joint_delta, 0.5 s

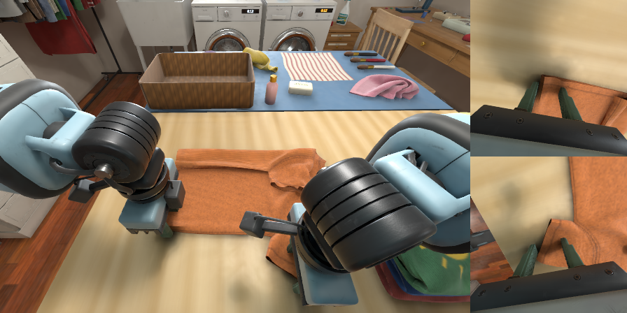R joints 126 31 -88 142 92 -92 21, 306 -101 814, 1 0 -100, 100 0 1, 48. L joints 128 39 -91 130 -87 90 1, 386 132 814, 0 0 -100, 100 -1 0, 41. Torso joints 274. Base. Camera 231 1 1173, 67 1 -74, 2 -100 0

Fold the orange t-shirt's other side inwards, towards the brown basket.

R496506498489498501483488 L497499499488498499489492 B500500500
